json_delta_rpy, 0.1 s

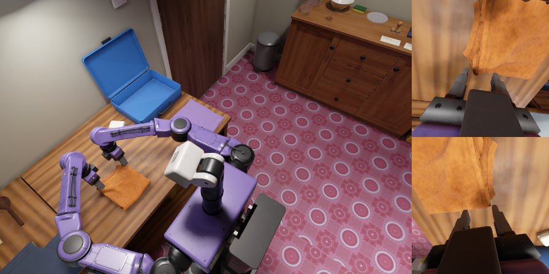R 594 4 79, -7 0 -100, 100 1 -7, 51. L 598 152 78, -7 0 -100, -100 -2 7, 52. Base. Camera -84 196 1085, 33 -45 -83, -83 -56 -3

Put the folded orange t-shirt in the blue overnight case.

{"right": {"position": {"x": 1.6, "y": 0.3, "z": -3.2}, "rotation": {"roll": 0.7, "pitch": 0.1, "yaw": -1.0}}, "left": {"position": {"x": 1.0, "y": -0.3, "z": -3.2}, "rotation": {"roll": 0.0, "pitch": 0.0, "yaw": 1.0}}}
